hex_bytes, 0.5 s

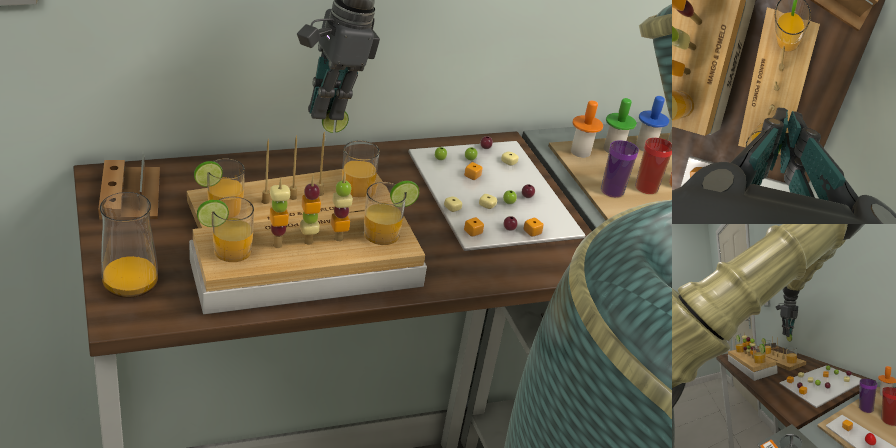R 42 787 1374, -17 98 -5, -30 0 95, 5. Base. Camera 955, 4 59 80, 100 -7 0

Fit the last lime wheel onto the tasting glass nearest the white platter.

4ED703810812803795F33800800800
